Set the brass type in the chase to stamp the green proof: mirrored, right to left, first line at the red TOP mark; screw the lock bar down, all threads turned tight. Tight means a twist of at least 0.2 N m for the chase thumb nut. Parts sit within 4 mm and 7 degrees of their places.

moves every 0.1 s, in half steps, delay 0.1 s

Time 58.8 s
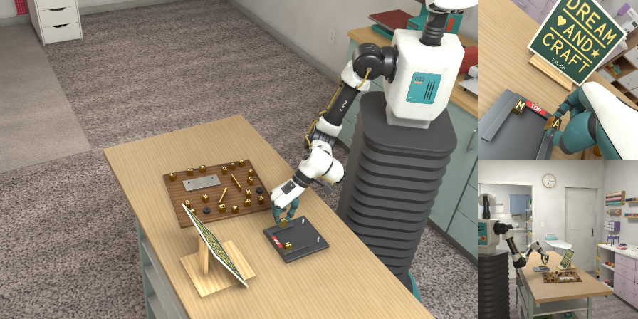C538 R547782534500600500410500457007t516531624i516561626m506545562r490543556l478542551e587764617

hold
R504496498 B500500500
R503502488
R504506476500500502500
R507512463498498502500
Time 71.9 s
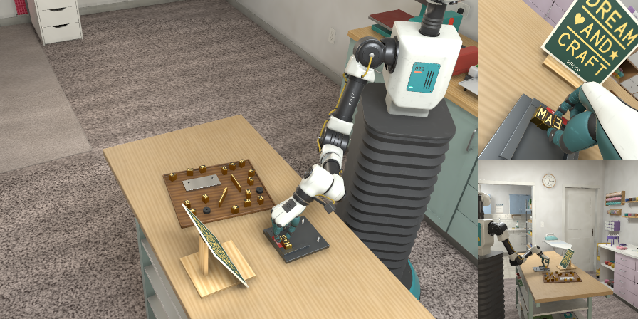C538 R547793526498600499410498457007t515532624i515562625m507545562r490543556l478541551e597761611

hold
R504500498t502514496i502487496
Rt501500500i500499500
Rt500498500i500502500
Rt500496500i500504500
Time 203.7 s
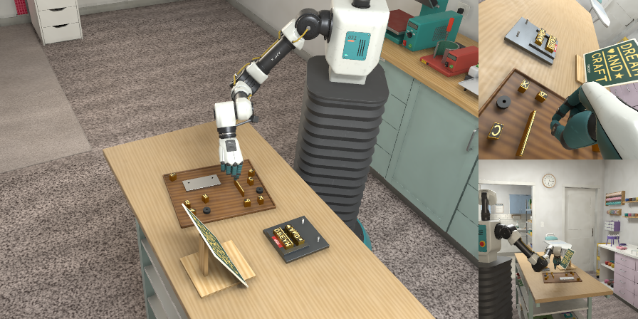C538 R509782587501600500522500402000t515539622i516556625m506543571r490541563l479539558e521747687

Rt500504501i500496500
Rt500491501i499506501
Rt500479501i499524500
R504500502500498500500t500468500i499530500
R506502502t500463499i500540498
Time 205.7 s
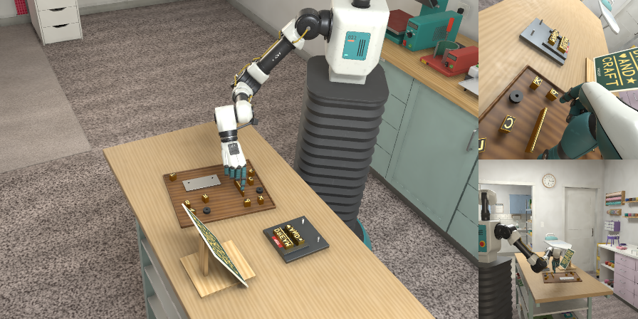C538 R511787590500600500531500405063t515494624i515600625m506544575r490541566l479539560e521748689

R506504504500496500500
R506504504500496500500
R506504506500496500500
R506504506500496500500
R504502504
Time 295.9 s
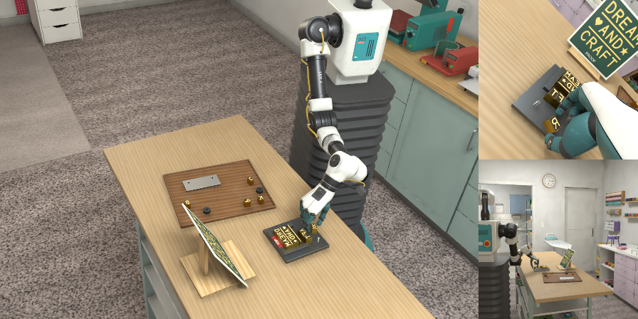C538 R573793540500600500425501434020t515522624i515571626m506543574r490540566l479539559e588756636

R502496502498396500500
R502496502498404500500
R502496502498428500500
R502496502498454500500t500504500i500494500
R502498502500476498500
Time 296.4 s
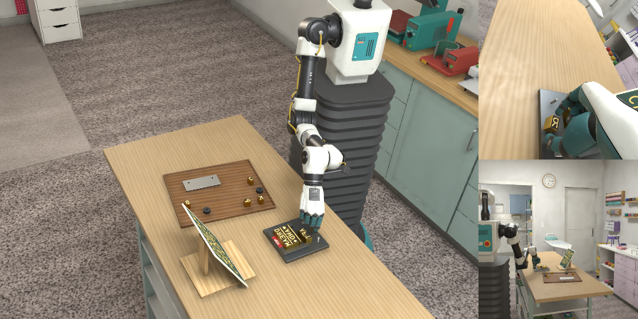C538 R573793539499600499500499400020t515522624i515571626m506543574r490540566l479539559e572760642

Rt500504500i500494500
Rt500503501i501494500
Rt500503500i501494500
Rt500504500i501493500
Rt500506500i500498500
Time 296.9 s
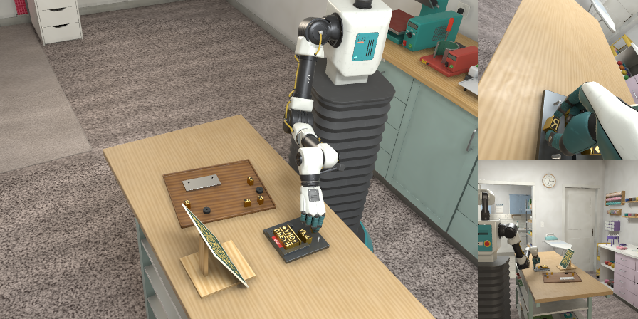C538 R573793539500600499511499401011t515527625i516563626m506543574r490540566l479539559e569760642

Rt500510497i501489496m500500499r500500499
Rt501521493i503479491m500500497r500500497l500500497
Rt503528488i506471486
R502494502i505473488m500500497r500500497l501500497
R502482502t503529489i505473488m500500497r500500497l501501498
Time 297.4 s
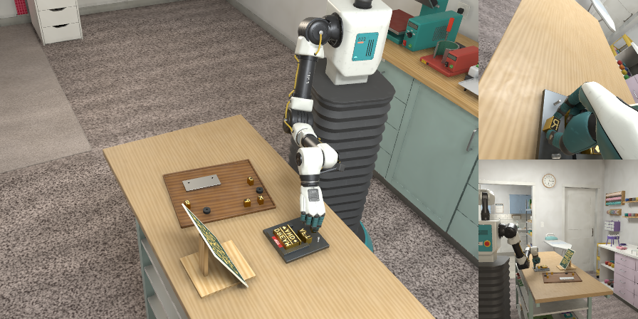C538 R573793539500600500510499401007t515529624i515560625m506543572r490540564l479540557e569760642

R502470502500502502500m500500497l501501498
R498458504500510500500t503528489m500500497r500500497l500500498
R494454506500522500500m500500497r500501497l500500498
R486464507500542500500
R485478509500560500500m500500497r500501497l500501498
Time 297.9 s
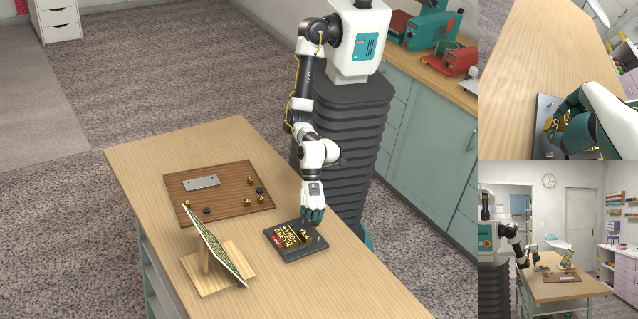C538 R572786540500600500503500400007t515530624i516560626m507544568r490540560l479540554e569759641

R481488511500570500500
R479488512500574500500i504472487m500500497r500501498l500501498
R479490510500574500500
R479490510502576500500
R479490512502574502500t505527490i504472487m500501499r500501499
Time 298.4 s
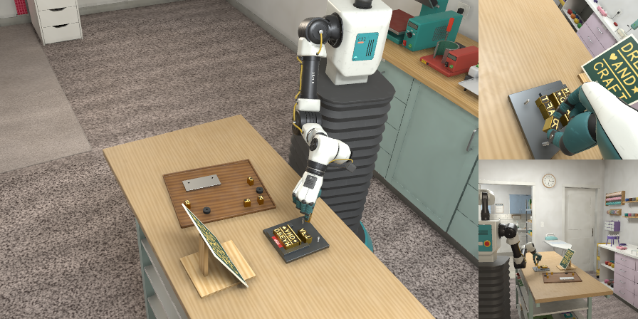C538 R567783542501600499446500416007t515530624i517561626m507544564r490542557l478541551e578759640

R481490511500570502500
R487492509500552502500
R492492507500534500500
R496494504502518500500
hold
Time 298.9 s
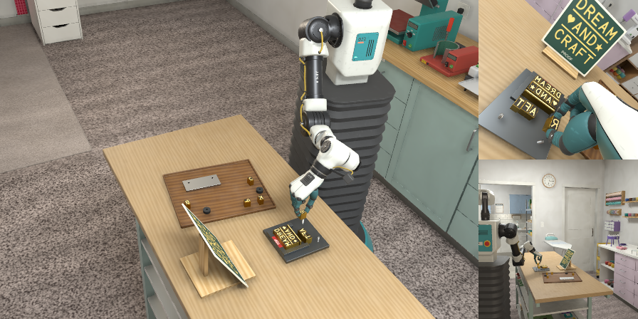C538 R562782544500600499411500454008t516530624i515560625m507545563r490542556l478541551e583755633

hold
hold
hold
R498504494498498502500
R493514484
R493522483498498504500
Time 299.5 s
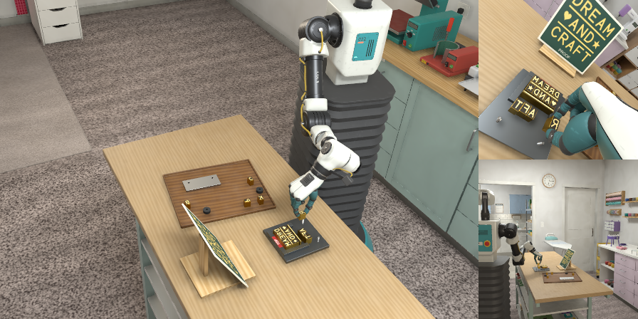C538 R561783543499600500410499456008t516530624i515560625m507545563r490542556l478541551e583755632

R495526488498498502500
R500532496
R500532500
R500524500t502528489
R500514498
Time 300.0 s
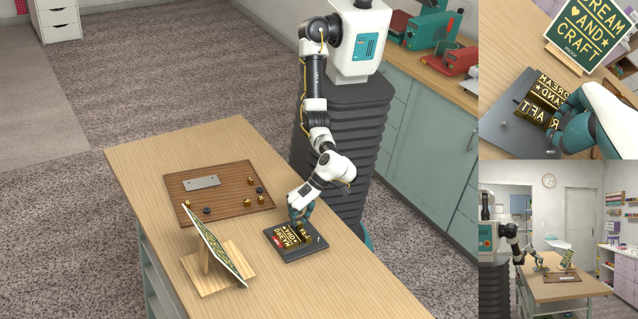C538 R560791540498600499411498455008t516530624i515560625m507545563r490542556l478541551e583754632

R500504494
R501498492
R501496492
R504496496
hold
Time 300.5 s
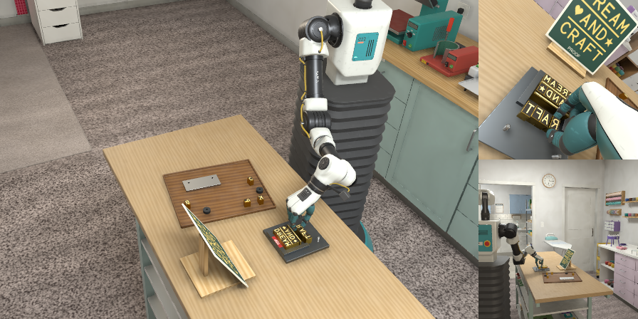C538 R560793538498600499411498455008t516530624i515560625m507545563r490542556l478541551e583753631

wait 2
Rt501514496i502485495
Rt501500500i500499500
Rt500498500i500502500
Rt500496500i500504500
Rt500496500i500506500m500500502r500499502l500499501
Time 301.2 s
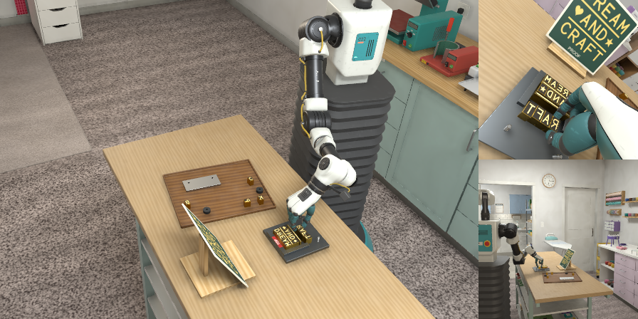C538 R560793538498600499411498455011t516527624i515562626m507545563r490542556l478541551e583753630

Rt499497500i499506500m500497504r500497503l501497503
Rt499500500m500499507r500498506l501498505
Ri499505500m500500504r500499504l500499503
R500492502m500500503r500500503l500500502
R500482502t500501500m500500502r500500502l500501503
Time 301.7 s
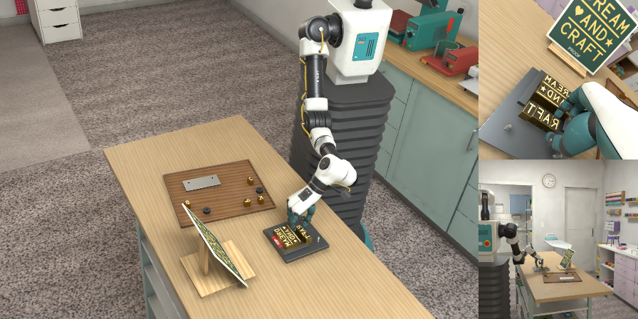C538 R560793538498600499411498455014t515525624i515566625m507543569r490540561l478539555e583753630

R498466502500498500500t500499500i499507500r500500502
R498448504500492500500i500506500m500500502r500500502l500501503
R497446512500480500500i500501500m500500502r500500502l500500502
R496460522500464500500i500498500m499500502r500500502
R492482533500450500500i500497500m499501503r500500502
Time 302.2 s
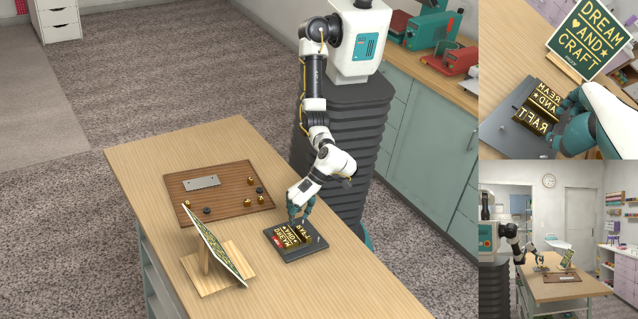C538 R560783539499600499416498447018t515525624i515572625m507543572r490540564l478540559e582754631

R489494537500438500500
R487500539500434500500m500501502l501499500
R489500539500430500500
R489500539500430500500
R489502539500430500500
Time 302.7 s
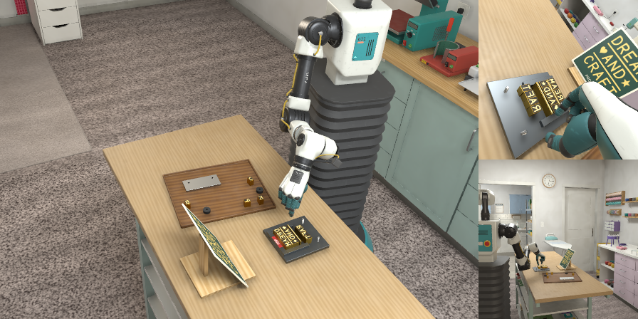C538 R557783548499600498458498409017t515525624i515570625m506544574r490540566l479539559e566761645

R489502539500432500500
R489502539502432498500
R489500539502430498500
R489502539502430500500
R489502537500432500500
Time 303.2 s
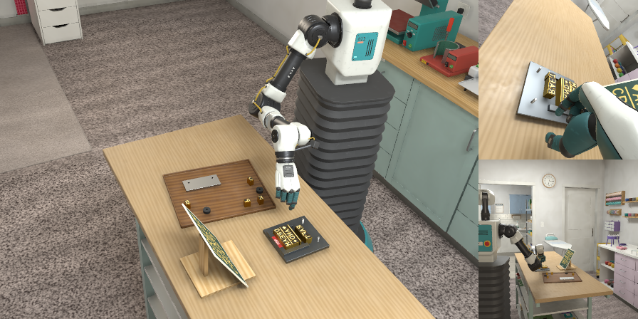C538 R553784558499600499519499402017t515525624i515570625m506544574r490540566l479539559e538755658

R491502535500436498500
R490500529502448498500
R493500519502464500500
R497498510502478500500
hold
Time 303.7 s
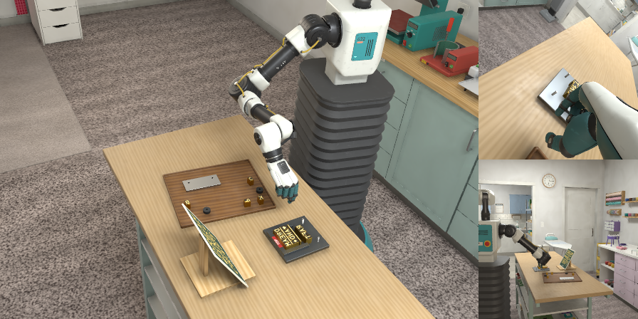C538 R551785565499600499560500420017t515525624i515570625m506544574r490540566l479539559e519740662

hold
R500498500
hold
hold
hold
R504500500
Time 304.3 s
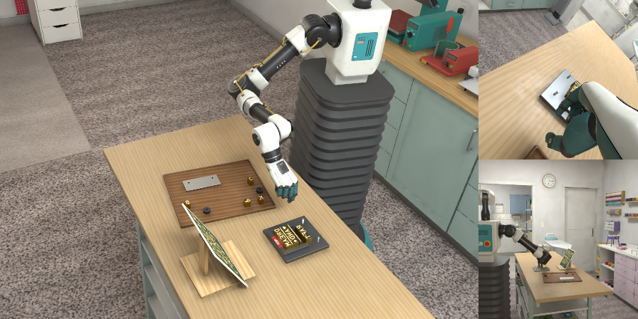C538 R551785565500600500562500422017t515525624i515570625m506544574r490540566l479539559e518739661

R504500498
hold
hold
hold
B497499496
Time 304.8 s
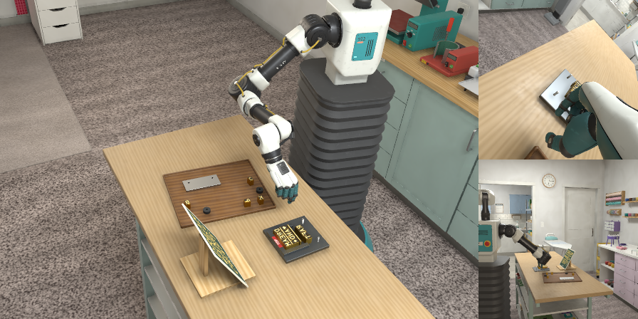C538 R551785565500600500562500422017t515525624i515570625m506544574r490540566l479539559e519740661

B488496485
B477491471
B467488460
B462487454
B463487455
